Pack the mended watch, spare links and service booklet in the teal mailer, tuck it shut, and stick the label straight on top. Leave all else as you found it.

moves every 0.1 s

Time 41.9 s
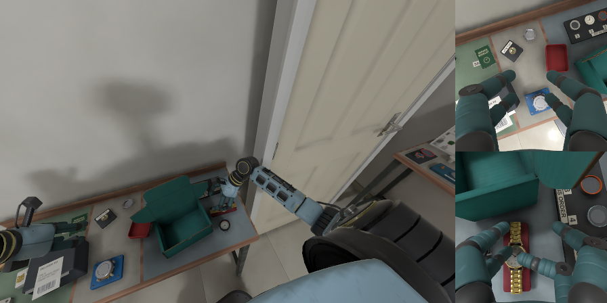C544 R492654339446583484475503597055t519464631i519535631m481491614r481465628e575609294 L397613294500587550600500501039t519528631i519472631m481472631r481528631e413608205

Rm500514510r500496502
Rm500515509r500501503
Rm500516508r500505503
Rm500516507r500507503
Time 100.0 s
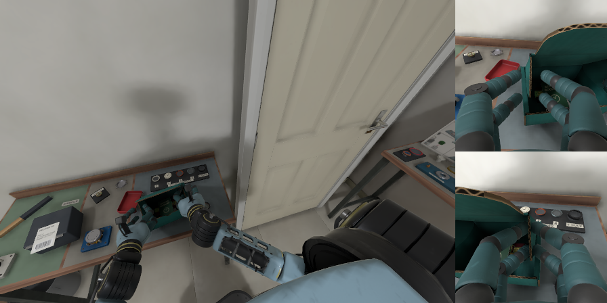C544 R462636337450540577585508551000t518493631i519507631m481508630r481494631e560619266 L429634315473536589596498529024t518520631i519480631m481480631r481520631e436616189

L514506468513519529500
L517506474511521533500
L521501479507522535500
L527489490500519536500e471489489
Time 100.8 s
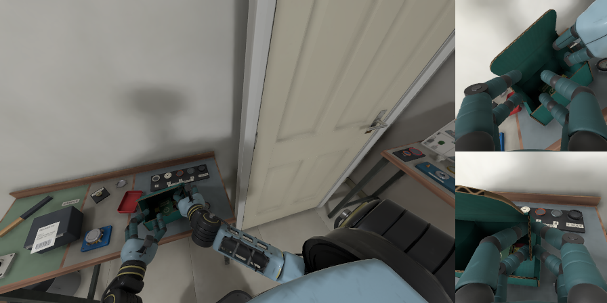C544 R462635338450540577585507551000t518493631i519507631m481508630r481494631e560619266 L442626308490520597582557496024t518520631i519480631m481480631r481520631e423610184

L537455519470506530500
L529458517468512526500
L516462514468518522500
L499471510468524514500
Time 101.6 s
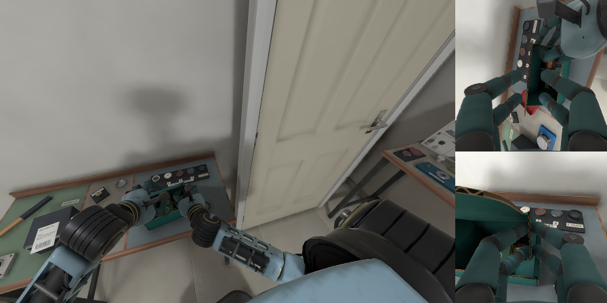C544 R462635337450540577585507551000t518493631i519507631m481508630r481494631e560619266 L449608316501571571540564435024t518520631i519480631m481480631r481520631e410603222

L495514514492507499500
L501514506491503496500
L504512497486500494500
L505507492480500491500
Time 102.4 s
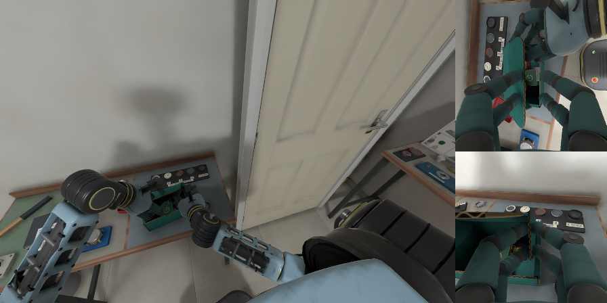C544 R462636337450540577585507551000t518493631i519507631m481508630r481494631e560619266 L449614317518589541540531414024t518520631i519480631m481478631r481520631e412600234

L502499498476500489500m500502500e502483527
L501499498483500492500m500503500
hold
Lm500504500
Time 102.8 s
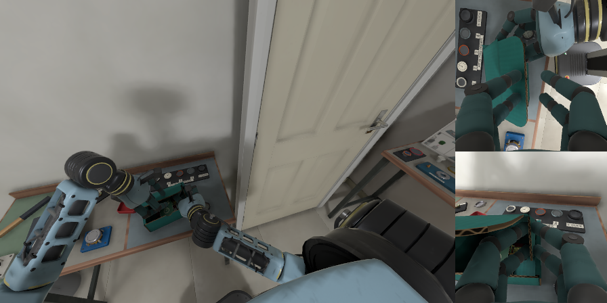C545 R462636337450540577585507552000t518493631i519507631m481508630r481494631e560619265 L450614316529594518542504409024t518520631i519480631m481478631r481520631e413595240

hold
Lm500505500
L500501499500499500500
Lm500505499
Lm500505499
Rt500509496i500491496m500488495r500511495
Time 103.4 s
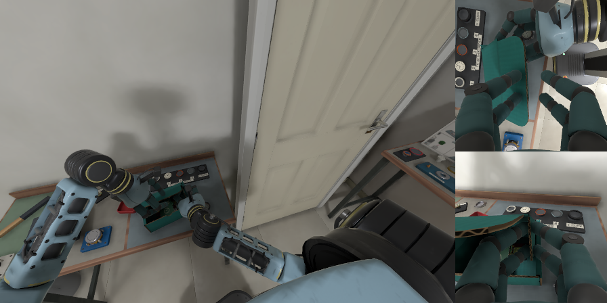C544 R462636337450540577585507552000t518493631i519507631m481508630r481494631e560619265 L450614316529594517542503409024t518520631i519480631m481479632r481520631e413595241

Rt500503499i500497499m500496499r500504499 Lm500505499
Rt500499500i500501500m500501500r500499500 Lm500505498
Rt500497500i500503500m500503500r500497500 Lm500505498
Rt500496500i500505500m500504499r500495500
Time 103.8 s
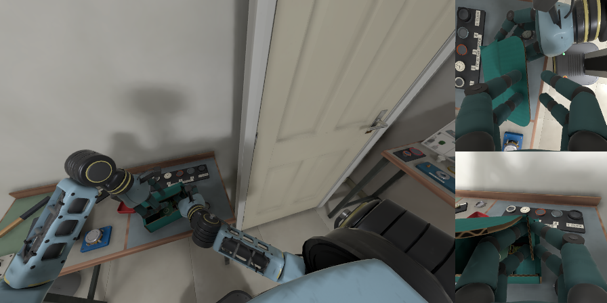C544 R462635337450540577585507552001t518490631i519508631m481511631r481493631e560619265 L450614316529594517542503409024t518520631i519480631m481481631r481520631e413595241

Rt500490499i500511500m500510499r500488499
Rt500490499i500509500m500507500r500490500
Rt501492499m500504500 L501500499m500501500
Rt500498500 Lm500499501
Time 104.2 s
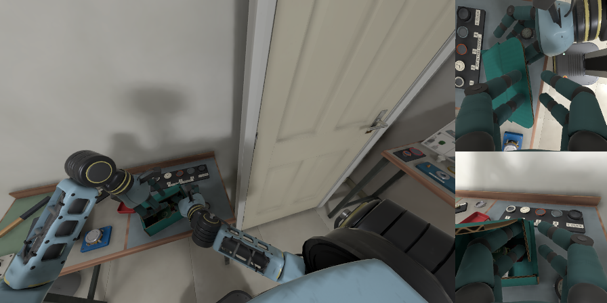C544 R462635337450540577585508551021t518480631i519517631m481518631r481483631e560619266 L450614316529594517542503410024t518520631i519480631m481484630r481520631e413595241

Lm500498501
Rt500502500 Lm500497501
Rt500502500
Lm500496501
hold
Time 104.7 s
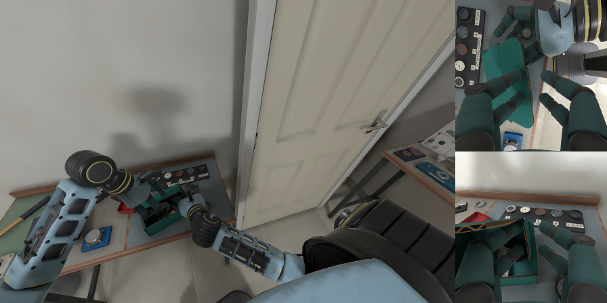C544 R462635337450540577585508551020t518482631i519518631m481518631r481482631e560619266 L450614316529594517543503410024t518520631i519480631m481483630r481520631e413595241

Lm500496501
Lm500496501
hold
Lm500496502
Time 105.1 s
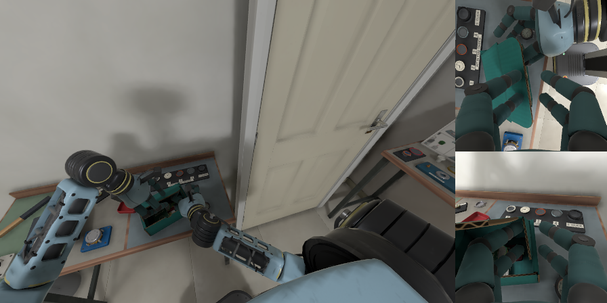C544 R462635337450540577585508551020t518482631i519518631m481518631r481482631e560619266 L450614316529594517543503410024t518520631i519480631m481481630r481520631e413595241

hold
R501499498t500493500i500507500m500507500r500493500 Lt500495500i500505501m500497501r500494500
R506496492t500481500i500519500m500519500r500481500 L502500497500498500500i500509501m500499500e497499498
R513493487500497501500t500471500i500530500m500530500r500470500 L503500496499496499500t500495500i500504501r500494500e495498497
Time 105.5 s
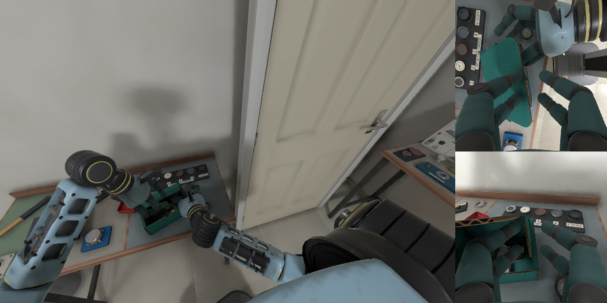C544 R462635337450540577585508551026t518479631i519521631m481521631r481479631e560619265 L450614316529594517543503410020t518518631i519482631m481480631r481518632e413595241

R528495488503488503500t500475500i500526500m500526500r500474500 L503500496499494499500t500495500i500506500m500500499r500495500e494496497
R539498494504476505500e577476528 L502501499499493499500t500496498i500506497m500507498r500494497e494496499
R538497510500467506500e586459566 L501501501499493499500t500496498i500508496m500510497r500492496
R528493527493464505500e573441598 L500501503498493499500t500495498i500508497m500511498r500492497
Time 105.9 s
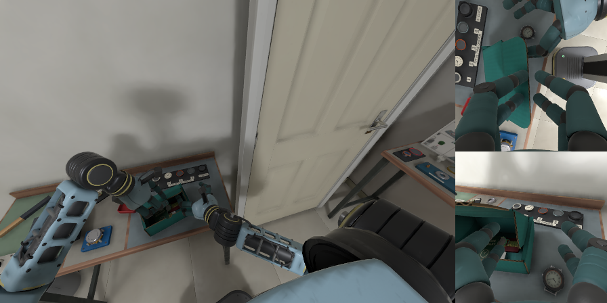C544 R471634334435536567574509567081t518451631i519548631m481548631r481451632e579613272 L450614316529594518549502413005t518512630i519490630m481484630r481510630e411594240

R508487546483470500500i500502500e539433615 L500501504498493499500
R491483560476478495500e505431613 L499501503499493499500i500504499m500506499r500494499
R478479568471485491500e476433603 Lt500498499i500504498m500507497r500493497
R471476571469488489500 L498500499500497500500t500497499i500505498m500508497r500491496
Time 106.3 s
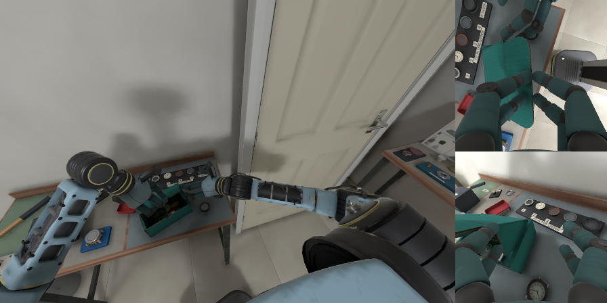C545 R470632348420548536552525582084t518450631i519550631m481549631r481450631e585594305 L450614316528594519555500417000t518509629i519495628m481486630r481509630e411594240

R463475567467489488500 Li500506497m500510496r500490495
R452478555466486489500 L500500498t500501501i500499501m500503500r500497499
R441485530467484491500 Lt500502501i500497501m500501500r500499499
R435496498472483495500
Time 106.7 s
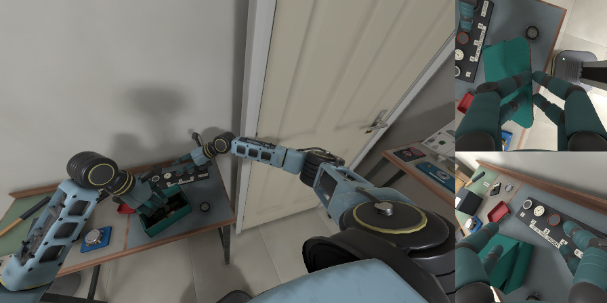C545 R457627367425566506547547575084t518450631i519550631m481549631r481450631e563583323 L450614316527594519556501417000t518509630i519494629m481486630r481509630e411594240

R436507472478484497500 Lt500497498i500505498m500508497r500491496
R439515458483486499500 Lt500491496i500513493m500516493r500483492
R447519454487488499500 Lt500491496i500514493m500517493r500482492
R458521455491490500500
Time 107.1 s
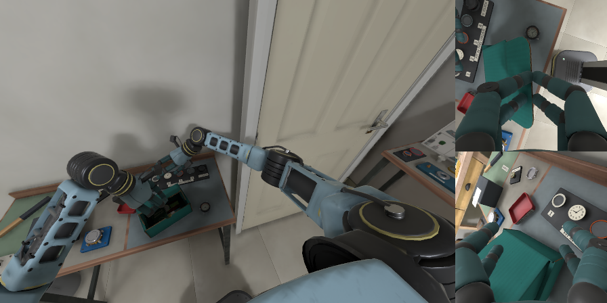C545 R438631357428566478535562570084t518450631i519550631m481549631r481450631e538583323 L450614316527594519556501417000t518507629i519496628m481487630r481508629e411594240

R472519460494492500500 Lt500499500i500502500m500507498r500493498
R488517469497494500500 Lt500503502i500496502m500501500r500499500
R499512478500496500500 Lt500503501
R504507487 Lr500498499
